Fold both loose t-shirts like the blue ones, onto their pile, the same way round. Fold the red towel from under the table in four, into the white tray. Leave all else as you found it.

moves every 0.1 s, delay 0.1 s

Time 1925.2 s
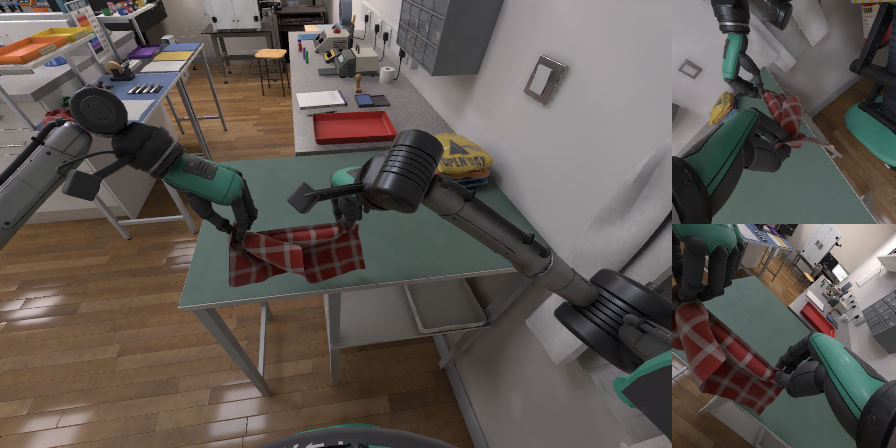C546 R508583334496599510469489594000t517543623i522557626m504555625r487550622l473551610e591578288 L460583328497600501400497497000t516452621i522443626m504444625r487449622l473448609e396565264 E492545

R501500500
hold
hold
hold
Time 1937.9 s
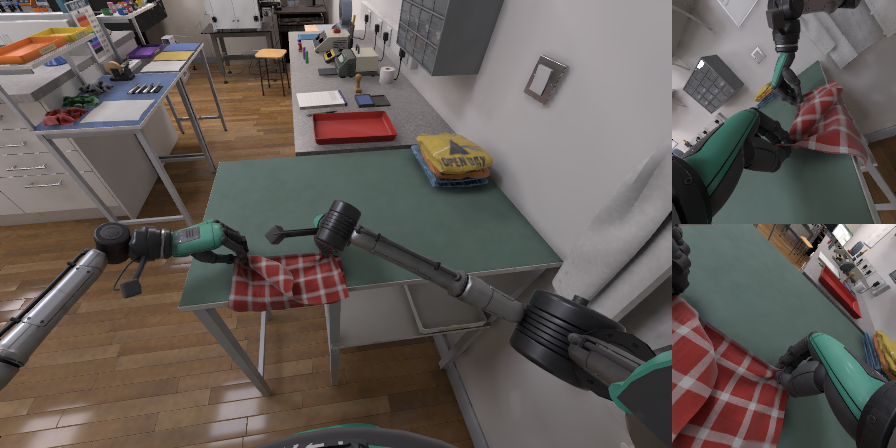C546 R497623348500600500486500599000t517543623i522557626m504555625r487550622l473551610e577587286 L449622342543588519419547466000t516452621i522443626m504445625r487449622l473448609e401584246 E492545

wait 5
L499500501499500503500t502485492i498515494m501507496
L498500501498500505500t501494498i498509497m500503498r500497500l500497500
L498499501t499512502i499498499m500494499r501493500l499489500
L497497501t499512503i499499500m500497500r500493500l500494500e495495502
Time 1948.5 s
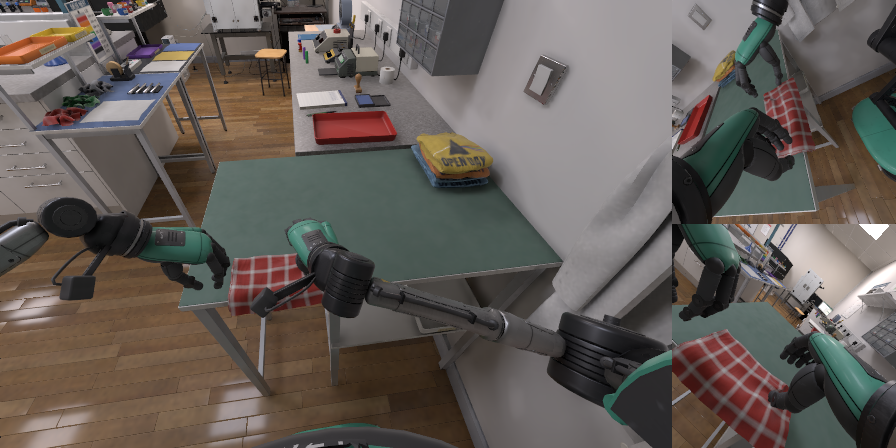C546 R486606330483592536461460583054t515512624i521582625m504582625r487582621l472584609e587588279 L444607320500600500406500465016t514469624i522437626m504439626r487438622l472436609e383561238 E492545

R483512473512497506500 L506501520501506500500
R482514474512497507500i500502500l500501500 L506502520500506500500
R483514474513498507500l500501500 L506503520500506500500i499500500
R483514475513498507500 L506503519501505499500r500499500
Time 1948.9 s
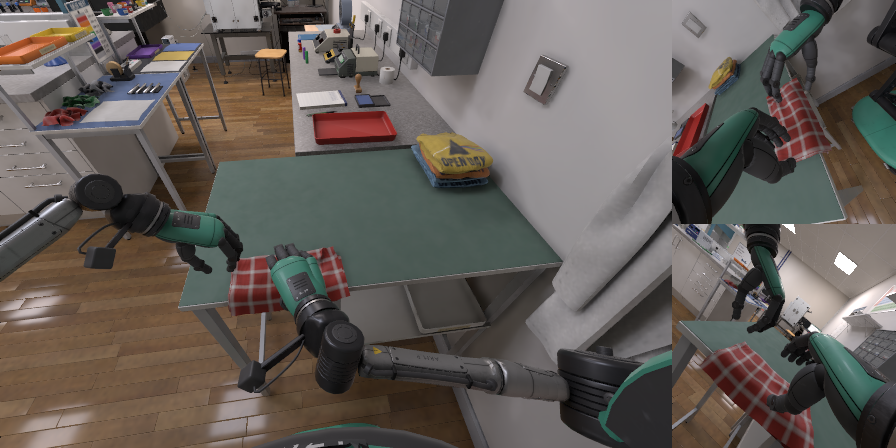C546 R478611319473581551462442572064t514507624i521586625m504586625r487587621l473588610e587593270 L446608328501600500403501474026t514474624i522432626m504432626r487433622l473431609e388566248 E492545

R483514475513497507500l500501500 L506502519501505499500
R483514475513497506500e490508488 L506502519501506500500
R482516477513498506500e486508491 L505505517500505500500
R481521484512499507500e480509493 L505510513500503500500
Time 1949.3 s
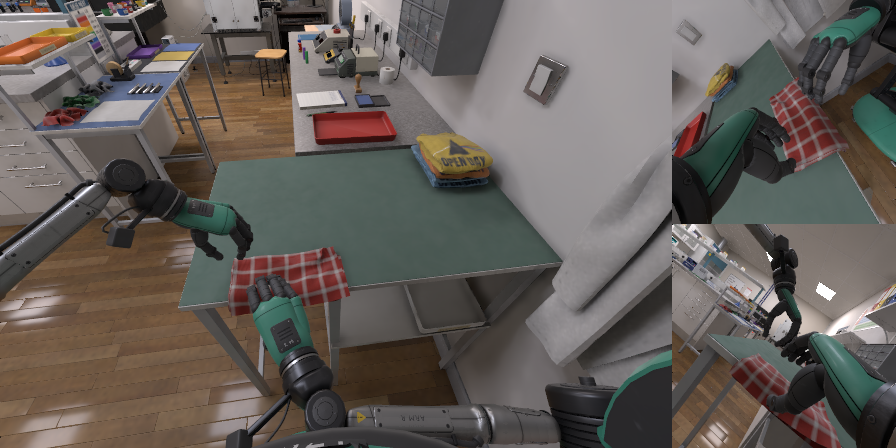C546 R470617309463567565467425558065t515507624i521586625m504586625r487588621l473589609e583598262 L449610337502600501402502482026t514474624i521433626m504432626r487432622l473431609e394569257 E492545

R479525490512500507500e475509496 L505515510500503500500
R478527492512500507500 L504517508
R482522493510499506500 L503514506501502500500
R491511496505499503500 L502507503
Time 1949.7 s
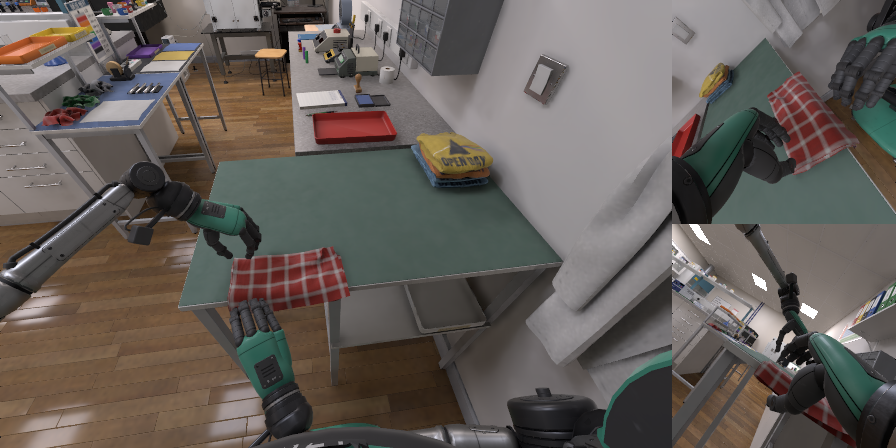C546 R461627304457550575475413543065t515507624i521586625m504586625r487588621l473589609e572602260 L451616341502600500401502486026t514474624i521433626m504432626r487432622l473431609e399571262 E492545

L501501501
hold
hold
hold
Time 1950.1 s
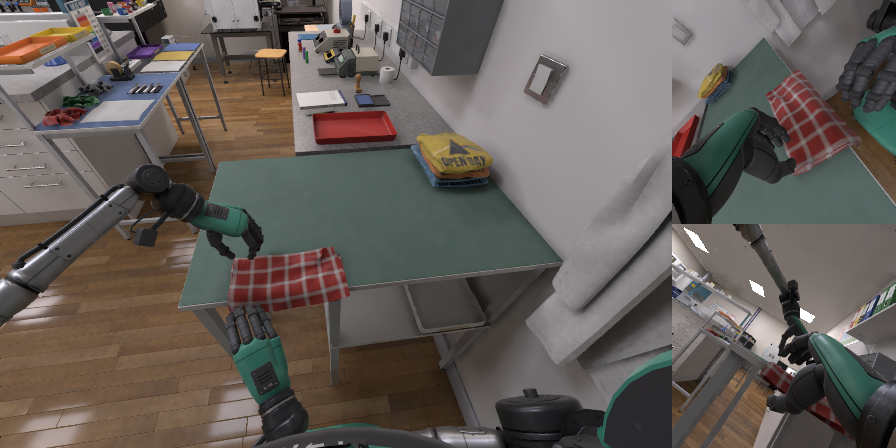C546 R459628304456547576476412541065t515507624i521586625m504586625r487588621l473589609e568602260 L451617342502600501401502487026t514474624i521433626m504432626r487432622l473431609e400572263 E492545

R496502505i500501500m500501500l500501500 L499503501
R493503510 L499505502
R493503512 L500506502
R493503512 L500505502
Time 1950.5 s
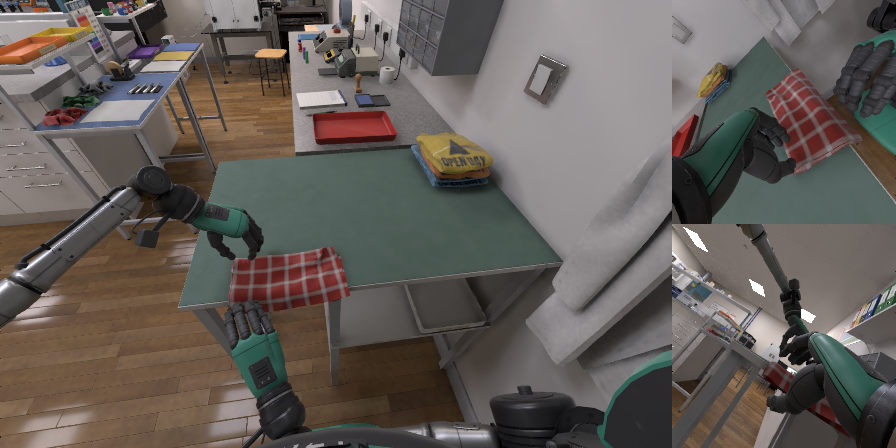C546 R458629306456547576476412541065t515507624i521587625m504587625r487588621l473589609e567602260 L451618342502600501401502487026t514474624i521433626m504432626r487432622l473431609e401572263 E492545

R492503511 L500505502
R493503512 L499505502
R494502514 L499506501
R496500516 L500507500
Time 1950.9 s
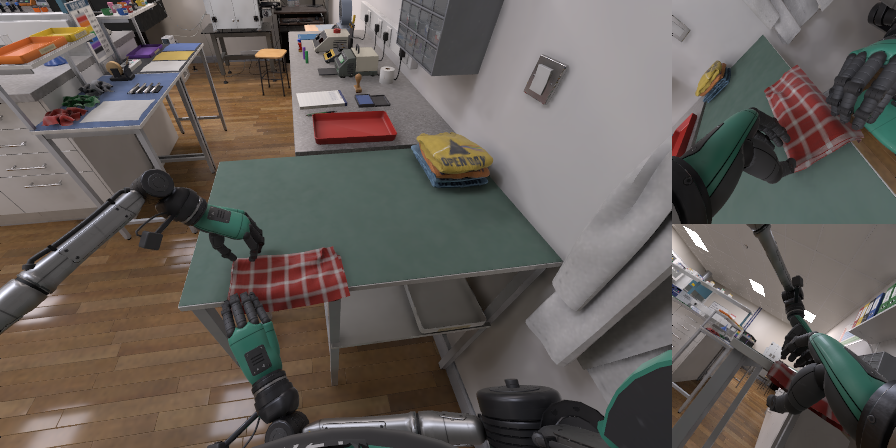C546 R454631313456547576476412541066t515507624i521587625m504587625r487588621l473589609e562602263 L451621343502600501401502487026t514474624i521433626m504432626r487432622l473431609e402573264 E492545

R496499516 L501508500
R496499517 L501508500
R496500517 L500507500
R496500515 L500507500
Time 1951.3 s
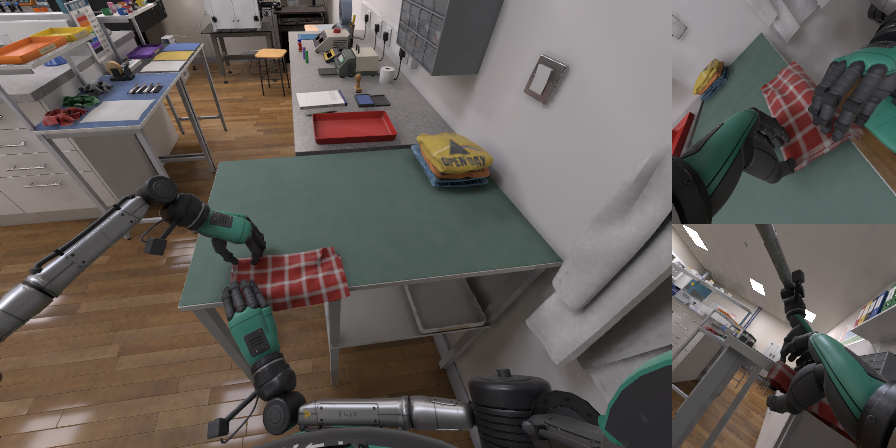C546 R453631319456547576476412541066t515507624i521587625m504587625r487588621l473589609e560601265 L451624343502600501401502487026t514474624i521433626m504432626r487432622l473431609e402574264 E492545

R498499509
L500504499t500500501
R500500501
Li501499500
Lt501497500i501502499m500503499r500503500l500502500
